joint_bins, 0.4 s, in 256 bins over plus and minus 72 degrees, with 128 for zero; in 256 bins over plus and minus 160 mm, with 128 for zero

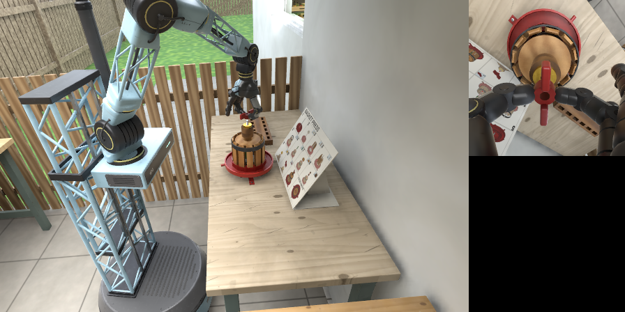R joints 26 30 71 117 -32 57 -79, 519 277 281, -2 2 -100, -77 64 3, 22, tips 0 -27 158, 30 95 176, 0 19 160, -30 100 175. Torso joints 508. Base. Camera 641 -891 829, -14 83 -54, 99 12 -6

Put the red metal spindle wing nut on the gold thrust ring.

127 129 127 128 127 127 129 13 128 128 128 128 128 128 128 128 128 128 128 128 128 128 128 128
